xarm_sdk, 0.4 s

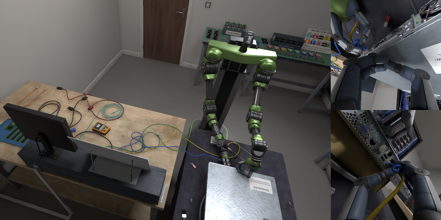R 814 50 889, 90 1 43, -37 -48 79, 2, tips 0 10 132, 12 24 148, -12 34 147. L 856 111 941, 19 -44 -88, 74 65 -17, 0, tips 0 5 128, 12 -3 127, -12 -4 130. Base. Camera 1597 -320 2107, -70 -11 -70, -24 97 8
right.set_servo_cartesian([813.9, 50.0, 888.5, 61.4, -25.5, 104.1])
right.set_gripper_position(15)
right.move_thumb(0.0, 9.7, 131.6)
right.move_index(11.5, 23.7, 147.7)
right.move_middle(-11.5, 34.4, 146.8)
left.set_servo_cartesian([856.0, 110.6, 940.9, -169.1, 27.0, 136.6])
left.set_gripper_position(0)
left.move_thumb(0.0, 5.0, 128.2)
left.move_index(11.5, -2.9, 126.9)
left.move_middle(-11.5, -4.0, 130.4)
base.move(0.0, 0.0, 0.0)

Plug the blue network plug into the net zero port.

right.set_servo_cartesian([824.1, 49.8, 889.3, 61.9, -25.6, 103.8])
right.set_gripper_position(0)
right.move_thumb(0.0, 16.8, 127.4)
right.move_index(11.5, -5.2, 136.6)
right.move_middle(-11.5, 26.2, 145.8)
left.set_servo_cartesian([854.6, 113.9, 933.0, -168.7, 26.7, 136.8])
left.set_gripper_position(1)
left.move_thumb(0.0, 4.1, 127.7)
left.move_index(11.5, -4.6, 130.3)
left.move_middle(-11.5, -3.7, 129.9)
base.move(0.2, 0.1, 0.0)
